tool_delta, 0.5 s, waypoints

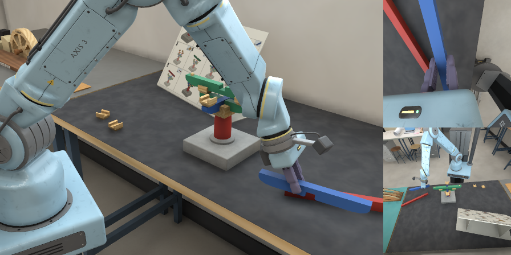R 212 454 651, 39 89 -23, -52 1 -85, 17. Base. Camera 1352, 0 45 90, 100 0 0

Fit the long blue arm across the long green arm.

R454483363528500442492 B500500500
